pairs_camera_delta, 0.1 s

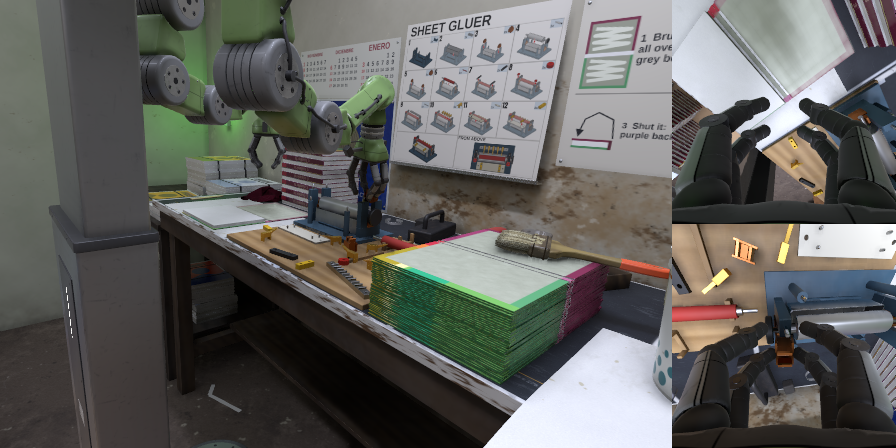R 85 -88 1107, -5 90 43, -66 -35 67, 34, tips 18 -25 147, 18 25 147, -18 18 150, -18 -17 150. L -227 -197 1337, -5 97 24, 100 5 1, 32, tips 18 24 147, 18 -24 146, -18 -24 146, -18 24 147. Base. Camera 1185, 5 -97 -25

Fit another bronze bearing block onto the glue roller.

R: position x=-1 y=-2 z=+1 rotation rx=-3.2 ry=-0.8 rz=+2.7 thumb thumb_x=+0 thumb_y=-1 thumb_z=+0 index index_x=+0 index_y=+0 index_z=+0 middle middle_x=+0 middle_y=-14 middle_z=-4 ring ring_x=+0 ring_y=+14 ring_z=-4 | L: position x=+0 y=+0 z=+0 grip=-1 thumb thumb_x=+0 thumb_y=+1 thumb_z=+0 index index_x=+0 index_y=+1 index_z=+0 middle middle_x=+0 middle_y=+0 middle_z=+0 ring ring_x=+0 ring_y=+0 ring_z=+0 | base forward=+0 left=+0 turn_left=+0.0
